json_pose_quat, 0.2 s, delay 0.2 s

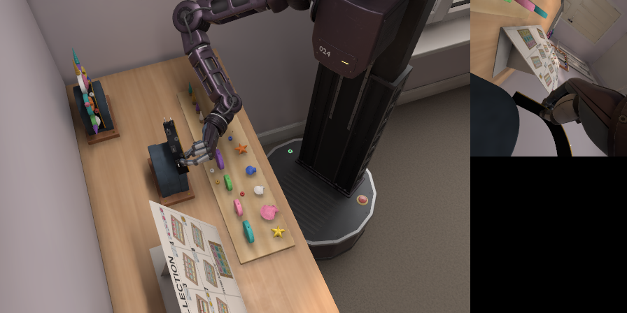R 537 -159 181, 91 -39 -15, 41 90 16, 0, tips 13 33 105, 21 43 106, 6 43 106, -8 36 47, -18 35 42. Base. Camera 947 365 1215, -41 -35 -84, -65 76 0
{"arm": {"position": [0.537, -0.159, 0.181], "rotation": [0.649, 0.211, 0.727, -0.081], "gripper": 0.000, "thumb": [0.013, 0.033, 0.105], "index": [0.021, 0.043, 0.106], "middle": [0.006, 0.043, 0.106], "ring": [-0.008, 0.036, 0.047], "little": [-0.018, 0.035, 0.042]}, "base": [0.000, 0.000, 0.000]}

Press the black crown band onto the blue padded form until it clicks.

{"arm": {"position": [0.538, -0.159, 0.167], "rotation": [0.659, 0.185, 0.725, -0.077], "thumb": [0.017, 0.056, 0.094], "index": [0.017, 0.031, 0.100], "middle": [0.004, 0.031, 0.099], "ring": [-0.008, 0.037, 0.047], "little": [-0.018, 0.034, 0.043]}}
